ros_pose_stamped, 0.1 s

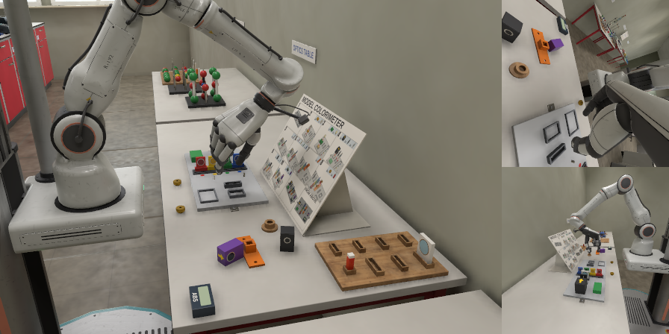R 433 70 120, -22 40 -89, -84 -54 -4, 37, tips 22 23 177, 22 102 179, 9 62 105, -14 57 94, -30 56 84. Base. Camera 245 -1022 592, 21 89 -40, 97 -23 -1
pose: {position: {x: 0.4330, y: 0.0700, z: 0.1201}, orientation: {x: -0.857, y: 0.460, z: 0.195, w: 0.127}}
gripper: {position: 0.0370}
thumb: {thumb_x: 0.0216, thumb_y: 0.0234, thumb_z: 0.1771}
index: {index_x: 0.0218, index_y: 0.1018, index_z: 0.1785}
middle: {middle_x: 0.0086, middle_y: 0.0616, middle_z: 0.1053}
ring: {ring_x: -0.0138, ring_y: 0.0573, ring_z: 0.0938}
little: {little_x: -0.0300, little_y: 0.0559, little_z: 0.0844}
base: {forward: 0.0000, left: 0.0000, turn_left: 0.000}

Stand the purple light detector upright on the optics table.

pose: {position: {x: 0.4170, y: 0.0221, z: 0.1175}, orientation: {x: -0.786, y: 0.551, z: 0.218, w: 0.177}}
gripper: {position: 0.0345}
thumb: {thumb_x: 0.0216, thumb_y: 0.0224, thumb_z: 0.1761}
index: {index_x: 0.0218, index_y: 0.0988, index_z: 0.1775}
middle: {middle_x: 0.0086, middle_y: 0.0617, middle_z: 0.1054}
ring: {ring_x: -0.0139, ring_y: 0.0573, ring_z: 0.0937}
little: {little_x: -0.0300, little_y: 0.0555, little_z: 0.0840}
base: {forward: 0.0000, left: -0.0001, turn_left: 0.000}
